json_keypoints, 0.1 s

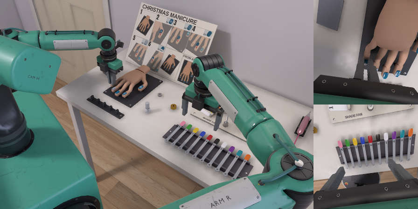R 578 -16 142, 0 1 -100, 28 -96 -1, 110. L 505 459 48, -1 0 -100, 26 -96 0, 9. Base. Camera 63 -448 793, 45 59 -67, 79 -61 0
{"right": {"points": [577.9, -17.3, 262.2, 559.8, 46.2, 142.8, 596.1, -78.7, 141.7]}, "left": {"points": [506.0, 458.9, 168.0, 509.2, 444.6, 48.0, 501.6, 472.7, 48.0]}, "base": [0.0, 0.0, 0.000]}

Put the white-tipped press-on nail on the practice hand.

{"right": {"points": [578.4, -16.9, 261.8, 560.2, 46.5, 142.3, 596.6, -78.3, 141.3]}, "left": {"points": [506.3, 459.1, 164.2, 509.0, 445.6, 44.2, 501.8, 472.1, 44.2]}, "base": [-0.1, 0.0, 0.000]}
